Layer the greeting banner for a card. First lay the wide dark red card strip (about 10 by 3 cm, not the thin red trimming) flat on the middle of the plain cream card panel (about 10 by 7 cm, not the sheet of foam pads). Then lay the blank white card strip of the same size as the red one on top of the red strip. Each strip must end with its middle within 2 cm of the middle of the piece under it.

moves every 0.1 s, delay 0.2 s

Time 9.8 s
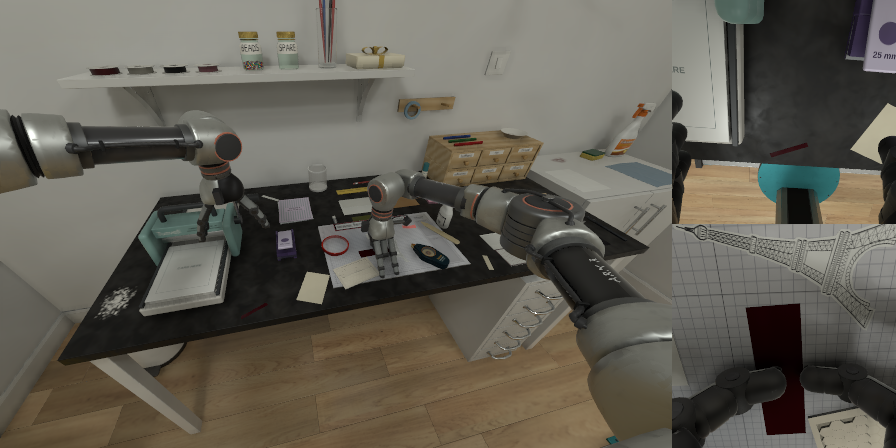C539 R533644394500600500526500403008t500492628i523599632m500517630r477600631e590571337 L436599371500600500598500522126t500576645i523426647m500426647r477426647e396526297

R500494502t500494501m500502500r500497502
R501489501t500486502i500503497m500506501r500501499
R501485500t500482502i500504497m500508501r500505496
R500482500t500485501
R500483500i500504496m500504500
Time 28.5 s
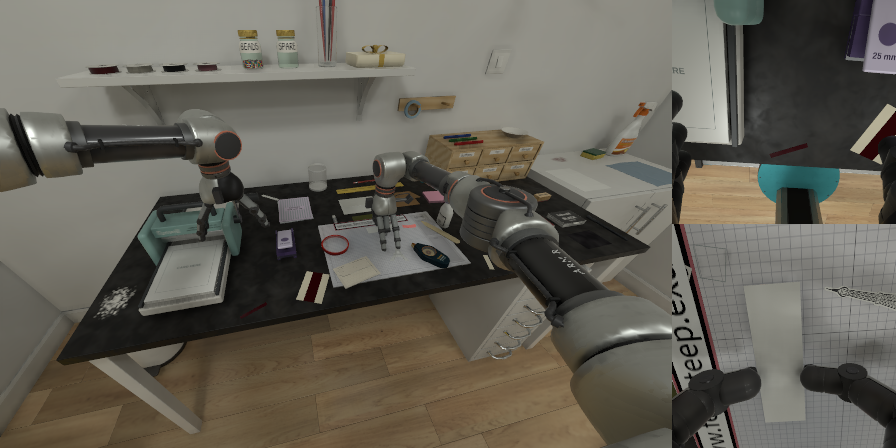C539 R537636415500600501523501403023t500477629i523601629m500518631r477601631e572568340 L436599371500600500598500522126t500576645i523426647m500426647r477426647e396526297

hold
hold
R495495494500497500500
R489489486500493500500
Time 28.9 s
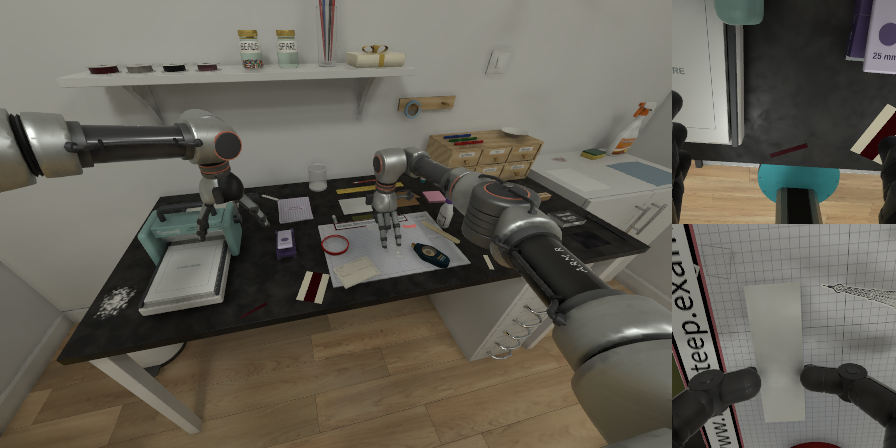C539 R537634415500600501522501403023t500477629i523601629m500518631r477601631e573567340 L436599371500600500598500522126t500576645i523426647m500426647r477426647e396526297

R484487480500489500500
R481489476499485500500
R479492474499483501500e513492498
R478494474499483501500
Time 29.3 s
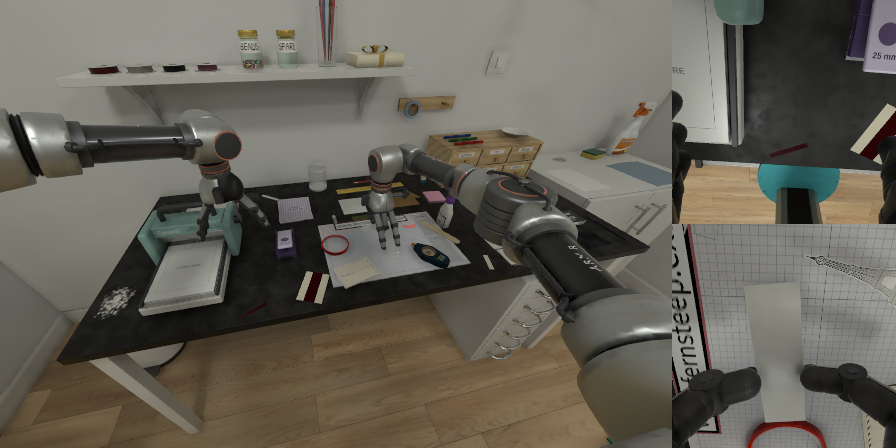C539 R532630408500600501535501406023t500477629i523601629m500518631r477601631e578565340 L436599371500600500598500522126t500576645i523426647m500426647r477426647e396526297

R479497475499483500500
R480499476499483500500
R481500477499482500500
R481500477499482500500
